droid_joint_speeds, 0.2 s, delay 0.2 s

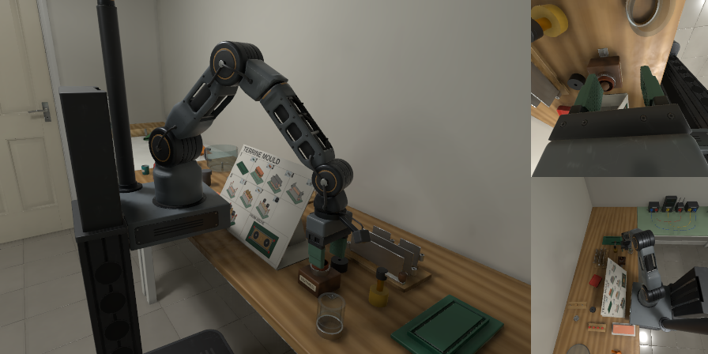R joints 64 39 99 0 42 -162, 269 -433 956, 0 -1 -100, -99 -14 0, 60. Torso joints 583. Base. Camera -201 -940 1364, 49 82 -31, 86 -51 2

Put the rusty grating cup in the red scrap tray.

[-0.22, -0.04, 0.18, 0.01, -0.09, 0.02, 0.36, 0.000, 0.000, 0.000, 0.00]
